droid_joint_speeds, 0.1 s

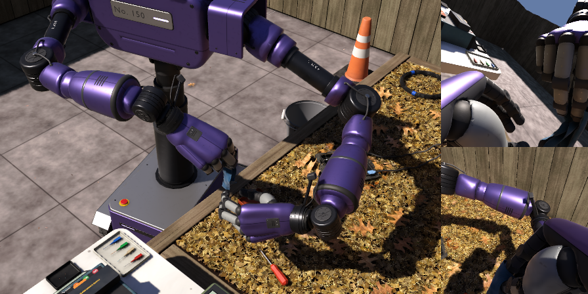R joints 88 -18 -86 72 -79 52 -165, 431 475 893, -49 11 -86, 21 98 0, 0, tips 26 71 219, 42 90 220, 11 92 221, -18 75 98, -39 74 89. L joints 4 69 -11 85 145 -85 -27, 479 542 784, -56 -75 -35, -80 60 0, 35, tips 27 -51 217, 41 -113 220, 11 -112 219, -17 -70 115, -38 -68 104. Torso joints 344. Camera 1665 1085 2066, -69 -35 -63, -45 89 0

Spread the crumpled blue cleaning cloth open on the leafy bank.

[0.00, 0.01, 0.00, 0.02, -0.01, -0.01, 0.01, 1.00, 0.000, 0.000, 0.000, 0.000, 0.000, 0.000, 0.000, 0.000, 0.000, 0.000, 0.000, 0.000, 0.000, 0.000, 0.000, -0.67, 0.09, 0.38, 0.13, 0.36, 0.31, -0.13, 0.82, -0.001, -0.016, -0.001, 0.000, 0.000, 0.000, 0.000, 0.000, 0.000, 0.000, 0.000, 0.000, 0.003, -0.001, -0.010, 0.000]
